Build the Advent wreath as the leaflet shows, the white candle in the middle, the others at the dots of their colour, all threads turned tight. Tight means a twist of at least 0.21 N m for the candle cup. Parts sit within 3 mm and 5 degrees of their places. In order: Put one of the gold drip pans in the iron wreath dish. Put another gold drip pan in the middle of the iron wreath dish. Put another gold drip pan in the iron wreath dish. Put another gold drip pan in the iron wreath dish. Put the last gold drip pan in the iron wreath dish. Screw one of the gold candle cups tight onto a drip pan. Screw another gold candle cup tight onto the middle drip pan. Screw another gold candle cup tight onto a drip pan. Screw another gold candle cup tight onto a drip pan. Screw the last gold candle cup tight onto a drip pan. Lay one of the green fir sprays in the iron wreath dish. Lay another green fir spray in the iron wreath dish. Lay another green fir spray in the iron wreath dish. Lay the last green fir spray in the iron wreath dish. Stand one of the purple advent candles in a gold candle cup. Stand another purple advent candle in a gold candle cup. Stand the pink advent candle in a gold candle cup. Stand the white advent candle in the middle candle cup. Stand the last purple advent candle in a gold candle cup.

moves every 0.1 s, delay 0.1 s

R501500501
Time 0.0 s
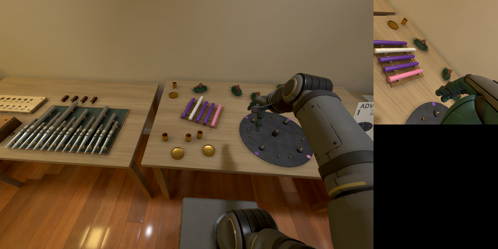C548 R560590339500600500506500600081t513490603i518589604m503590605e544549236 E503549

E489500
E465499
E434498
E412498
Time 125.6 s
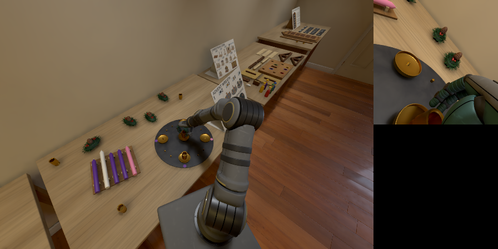C548 R495669387500600500415500553039t513514605i518565605m503565606e538567321 E478548

R503500502500428500500
R503501501499428500500
R503501501499428500500
R502501501499431500500t500503500i500497500m500496500
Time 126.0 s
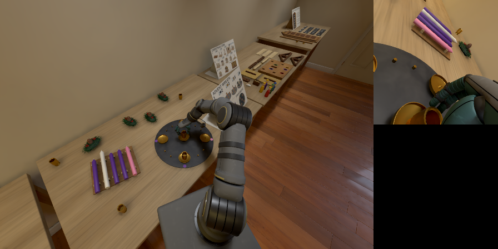C548 R496669387500600500403500477039t513514605i518565605m503565606e537579330 E478548

R501500501499445500500t500505500i500495500m500494500
R500500500499463500500
R500499500500480500500t499505500i500495500m500494500
Rt499505500i500495500
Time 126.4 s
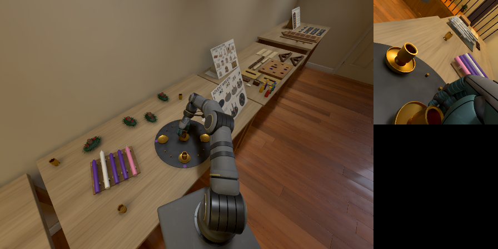C548 R496669387500600500432500427030t513518605i518560605m503560606e529595337 E478548

Rt500502499i500499500m500499499
Rt500508498i500497499m501498498
Rt501514496i499493498m501496498
Rt501516496i499491497m500495498
R499500500500507500500t501522493i499487496m500492498
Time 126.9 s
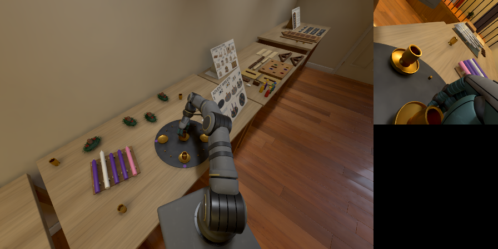C548 R496669387500600500435500424026t513520604i518558605m504558605e528596337 E478548

R499499500500520500500t502525491i500484495m500491497
R499499500500537500500t502527490i500483495m501490497
R499499500500553500500
R499499500500564500500t502525491i498485495m501491497e525450476
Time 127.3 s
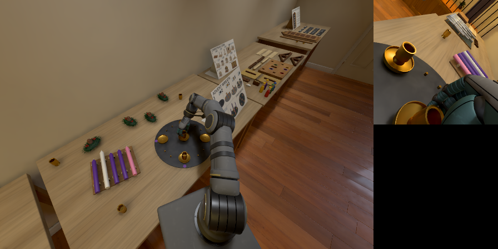C548 R496669387500600500424500436023t514521604i519557605m503556605e531593336 E478548

R500499500500570500500t501523493i498487496m500493498
R500499500500573500500t501519494i498491497m500495498
R500499500500573500500t500515496i499494498m500497499
R500499500500573500500t500511497i499496499m500498499
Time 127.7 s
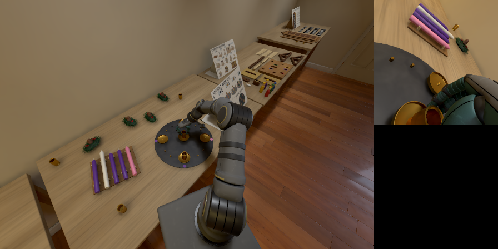C548 R495669387500600500400500502024t513520604i518556605m504556605e537577328 E478548

R501500500500573500500t500509498i499498499m500499499
R501500500500573500500m500499500
R501500500500573500500t502514497i500495499m500497499
R501499500500573500500t503520495i500490498m500494499e467486491
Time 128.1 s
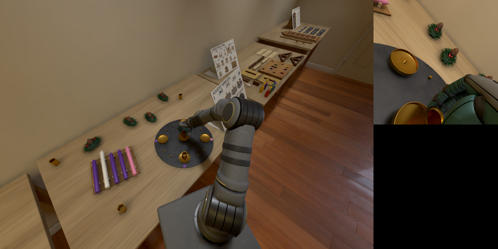C548 R495669387500600500432500573025t512519604i518557605m503557605e537566320 E478548

R501499500500573499500t504526492i499486496m500491497
R501499500500573499500t504525492e464502504
R501500500500573499500t504523493
R501500499499573499500t503520494i499488497m501493498
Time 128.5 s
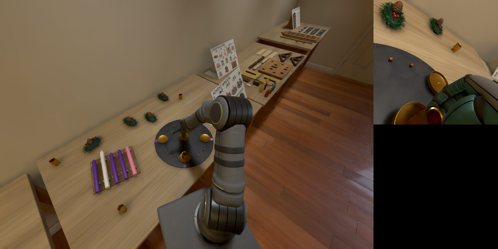C548 R496669388499600500504500600023t513520604i518556605m503556605e527563319 E478548

R501500499499573499500t502518495i500490497m501495498
R500500499499573499500t501515496i500492498m501496499
R500500499499572499500t500513497i500494498m501497499
R500500499499572499500t500511498i499495499
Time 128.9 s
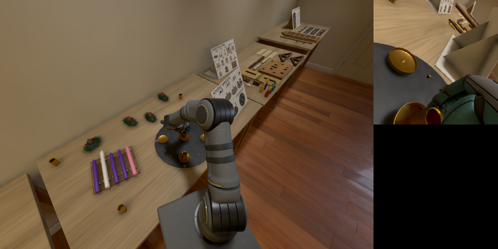C548 R496669388499600500575500566024t514520604i518556605m503556605e519570324 E478548

R499500499499572499500t500510498i499496499m500497499
R499500498499564499500t501505499i500498499m500498499
R499500498500548500500t501500500i500499500m500499500
R500500498500529500500t501499500i501500500m500500499
